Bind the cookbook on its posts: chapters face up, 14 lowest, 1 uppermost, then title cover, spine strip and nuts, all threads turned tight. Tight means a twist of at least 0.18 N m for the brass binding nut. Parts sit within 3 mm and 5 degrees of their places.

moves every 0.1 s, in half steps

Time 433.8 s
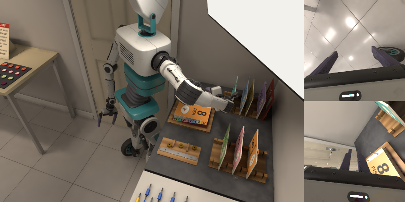C541 R582714515489540591524590463022e538642423 L396868585472594482578534553128e421730603

R534470523484472481500
R534468523484472481500
R534468523485472483500
R536470523485472483500
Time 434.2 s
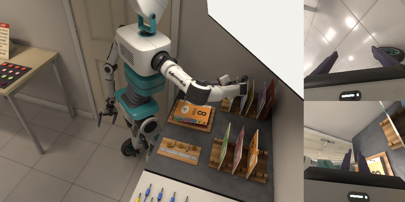C541 R590707520476554581544580460022e548645426 L396868585471594482578534553128e421730603

R536470523485472483500
R536470523484470481500
R537472522484470481500
R544474521484472481500
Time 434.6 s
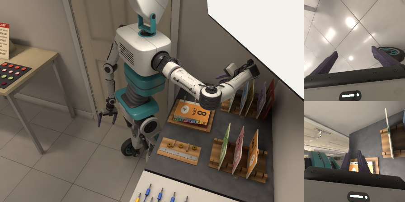C541 R599700525467568565565566464022e562656431 L396868585471594482578534553128e421730603

R550480520482474482500
R560488517480478481500
R568496516476480478500e581538587
R577506516473482477500e572518592
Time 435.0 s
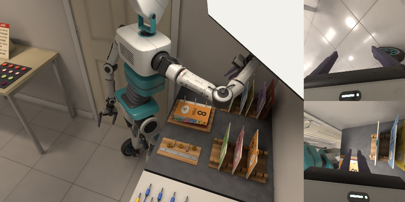C541 R613698529468583547580550466022e580669447 L396868585471594482578534553128e421730603

R585514514472486478500e563502592
R592522510472488478500e552480584
R598526510471490477500e543464579
R602528508470492475500e534466579
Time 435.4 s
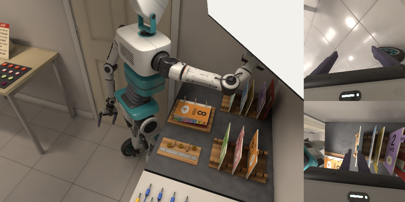C541 R631701531477593528588532465022e593666467 L396868585471594482578534553128e421730604

R602530508469492473500
R601534506470492475500
R594540505472494476500
R568556502482496482500
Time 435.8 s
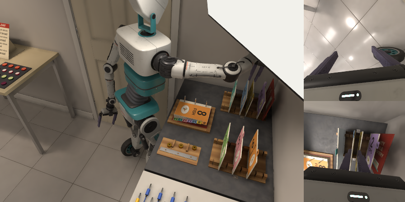C541 R653709533494600504594507465022e598661486 L396868585471594482578534553128e421730603

R538570499490496489500
R516572497495498494500
R504562498
R500536500
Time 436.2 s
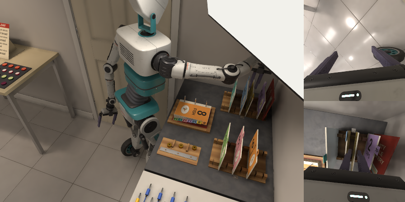C541 R656723533497600500594503466022e598666489 L396868585471594482578534553128e421730603

R500512500
hold
hold
R500500500500500500478
hold
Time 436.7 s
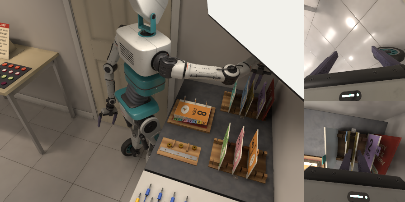C541 R656724533498600501594502466018e598666488 L396868585471594482578534553128e421730603

hold
hold
hold
hold
R502484499
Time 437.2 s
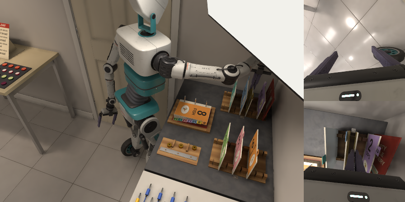C541 R656724533498600501594502466004e598666488 L396868585472594482578534553128e421730603

R502454499
R497430486506500499500
R488422461517500494500
R482430435527500491500
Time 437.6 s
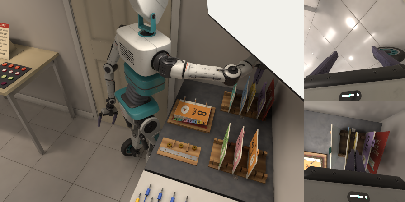C541 R656711529500600506594502466004e597662481 L396868585471594482578534553128e421730603

R475444423533500490500
R472452420535500489500
R472452420537502489500
R472450420537502489500
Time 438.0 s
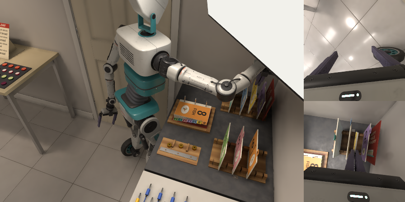C541 R649698510511593536594502466004e585663452 L396868585472594482578534553128e421730603

R472450420535500489500
R474450419535500489500
R473448418537500489500
R473448418536500487500
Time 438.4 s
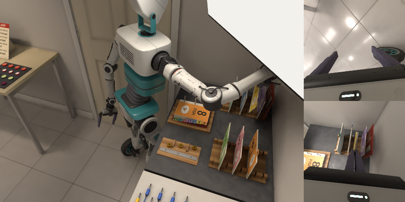C541 R643687492519578560594503467004e565658433 L396868585472594482578534553128e421730603

R473448418534502488500
R466454427535504494500e427486465
R457462443536506500500
R449478469530508512500
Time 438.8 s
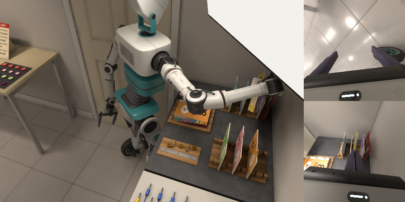C541 R636678478524561575593507465004e547654424 L396868585472594482578534553128e421730603

R444500503522510522500
R442514526517510530500
R441518534514512533500
R443520535515512535500
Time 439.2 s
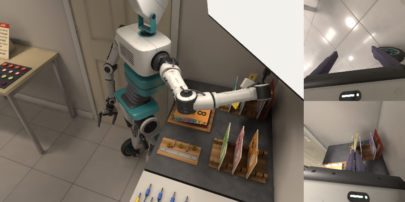C541 R622681483519554582584534459004e536652421 L396868585472594482578534553128e421730604

R443520535517510534500
R443522535516510532500
R443524535514512533500
R443528535514512533500
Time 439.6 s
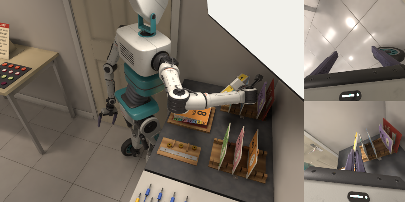C541 R610686490514547587569559457004e528650420 L396868585472594482578534553128e421730604

R443532533514512533500e463500498
R443538533514510533500
R443542535516510532500
R443548535516512532500
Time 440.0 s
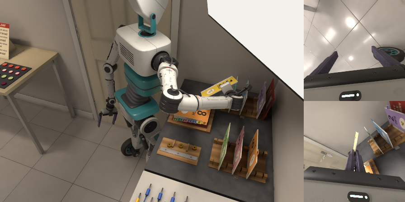C541 R599693497511541591551576460004e520650420 L396868585471594482578534553128e421730603

R444554532514512533500
R444556532514510533500
R445556534514510533500
R445556534514512533500
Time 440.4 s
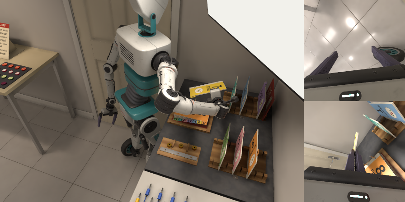C541 R585707506510532594522592467004e516650420 L396868585471594482578534553128e421730604

R443558535514512533500
R447554533513510531500
R453548527511508528500
R467534519507506519500
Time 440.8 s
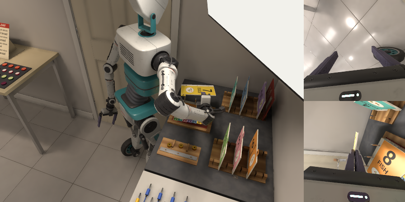C541 R574718512512524596499597476004e516653420 L396868585472594482578534553128e421730603

R485516510503502510500
hold
R499500498500500500500
hold
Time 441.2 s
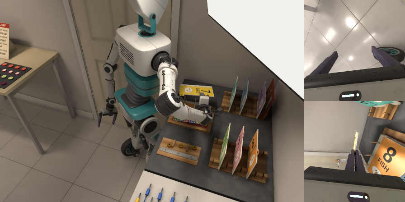C541 R573720513512524596497597476004e517653420 L396868585471594482578534553128e421730604

R500498500
B500500495
B500500481
R499500498 B500500463
